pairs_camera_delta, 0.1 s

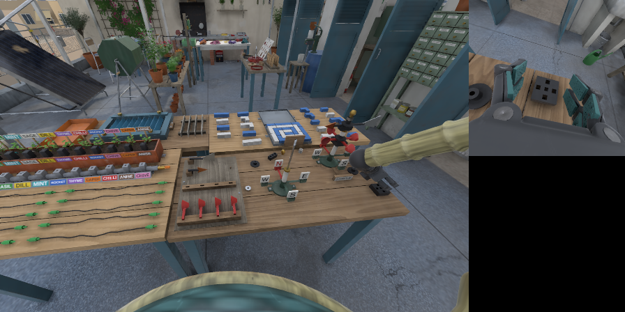R 693 107 789, 79 40 46, 10 66 -74, 78. Base. Camera 677, 0 -75 -66

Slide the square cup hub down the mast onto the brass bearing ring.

position x=+2 y=+10 z=+5 | base forward=+0 left=+0 turn_left=+0.0
